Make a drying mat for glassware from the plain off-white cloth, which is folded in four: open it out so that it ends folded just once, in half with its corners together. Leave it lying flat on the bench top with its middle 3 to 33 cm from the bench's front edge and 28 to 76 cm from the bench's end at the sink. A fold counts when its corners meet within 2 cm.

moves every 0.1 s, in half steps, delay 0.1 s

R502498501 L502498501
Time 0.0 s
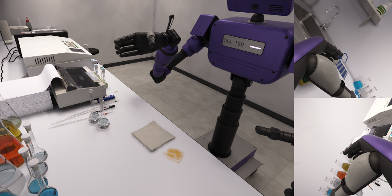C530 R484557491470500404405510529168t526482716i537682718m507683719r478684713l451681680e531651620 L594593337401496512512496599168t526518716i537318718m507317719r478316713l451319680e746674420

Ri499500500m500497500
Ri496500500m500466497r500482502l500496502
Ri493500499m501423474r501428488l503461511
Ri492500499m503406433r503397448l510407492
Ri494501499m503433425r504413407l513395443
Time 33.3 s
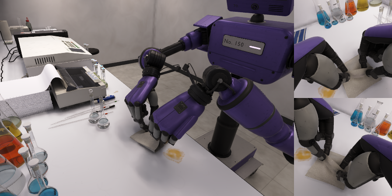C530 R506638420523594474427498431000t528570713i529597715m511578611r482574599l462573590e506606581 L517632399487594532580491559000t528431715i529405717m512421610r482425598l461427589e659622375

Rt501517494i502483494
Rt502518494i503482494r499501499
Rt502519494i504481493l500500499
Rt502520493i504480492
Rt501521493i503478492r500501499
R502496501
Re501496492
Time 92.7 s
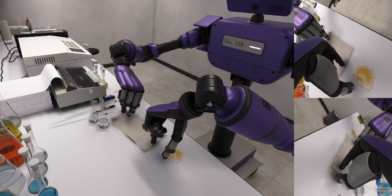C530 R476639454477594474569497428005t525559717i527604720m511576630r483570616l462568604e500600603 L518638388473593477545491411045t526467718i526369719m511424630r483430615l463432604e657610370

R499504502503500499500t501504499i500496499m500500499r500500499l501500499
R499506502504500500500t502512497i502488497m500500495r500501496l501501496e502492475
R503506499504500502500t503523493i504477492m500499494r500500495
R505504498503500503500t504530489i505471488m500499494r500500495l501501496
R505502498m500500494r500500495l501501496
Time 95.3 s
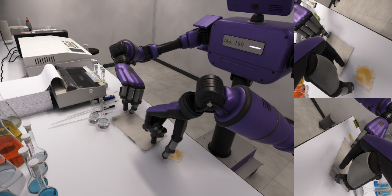C530 R479637457483593468569488429008t526557717i527606719m511576629r482570615l463568603e501603610 L518638388473594477545491411044t526467718i526369719m511424630r483430615l463432604e657610371

R511498509
R508498508499500497500m499500500
Ri501500500
R500500500
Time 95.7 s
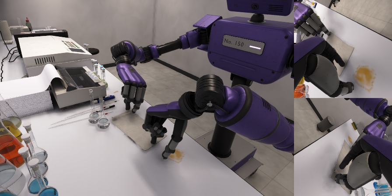C530 R482637459485593465568484429008t526557717i528607719m510576630r482570616l463569604e501606613 L518638388473593477545491411044t526467718i527369720m511424630r483430615l463432604e657610370

Rm499500500
Li500500499
hold
Rm499500500
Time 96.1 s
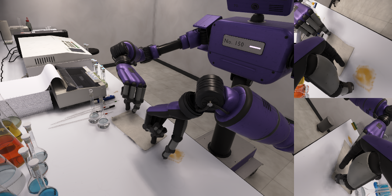C530 R481637459486593466568484429008t526557717i529607719m510576630r482570616l463569604e501606613 L518638388473593477545491411044t526467718i527369720m511424630r483430615l463432604e657610370

R504498500i501500500
R509500495500498500500m498500500
R513500490
R514500488i501501500
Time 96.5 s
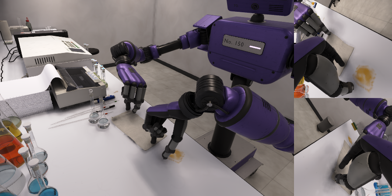C530 R482637458486593466569484429008t526557717i530606719m509576631r482570616l463569604e502606612 L518638388473593477545491411045t526467718i526369719m511424630r483430615l463432604e657610371

R511496489i501501500m498500499
R510494491m499500499
R510494491i499502501m500500499
R512492492m501499500 Li501500501
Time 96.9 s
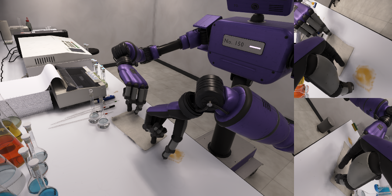C530 R484637456486593466569484429008t526557717i532605719m507577630r482570616l463569604e502606610 L518638388473593477545491411045t526467718i526369719m511424630r483430615l463432604e657610371

R513490490m501499500
R513490490i498500500
R514492488m501500500
R514494488
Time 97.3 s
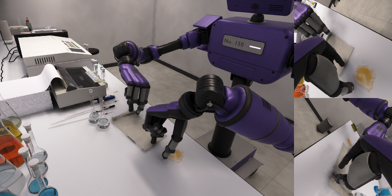C530 R487636454486593466569484429009t526557717i530607720m508576630r482570616l463569604e502605608 L518638388473593477545491411045t526467718i527369720m511424630r483430615l463432604e657610370

R514496488
R511498489i498500500m501500500e500498474
R510500491499500502500
R509502493 Li500501500
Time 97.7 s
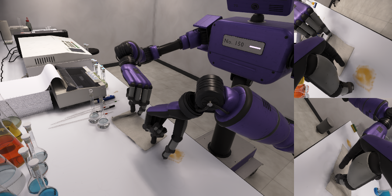C530 R489635451486593466569485429009t526557717i529607720m509576630r482570616l463569604e501605606 L518638388473593477545491411044t526467718i527369720m511424630r483430615l463432604e657610370

R509500495m501500500
hold
hold
hold
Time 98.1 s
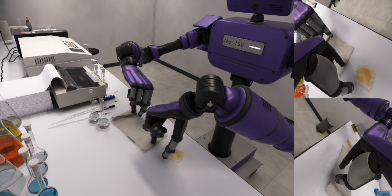C530 R491635450485593466569485429009t526557717i528607720m511576630r482570616l463569604e501605606 L518638388473593477545491411044t526467718i526369720m511424630r483430615l463432604e657610370

R502504496507500505500
R504510491514502513500t501499500i500498499
R509510489519502517500t500501501i499499500
R511508494519502517500 Li500499500
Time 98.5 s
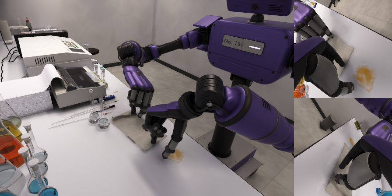C530 R490637449480594472569494428008t526557717i528606719m511576630r482570616l463569604e501603603 L518638388473593477545491411044t526467718i526369720m511424630r483430615l463432604e657610370

R506504496515504515500t500501500
R505502498509504510500t500498500i500502500
R502500501
R498502506498502499500t500497500i500504499
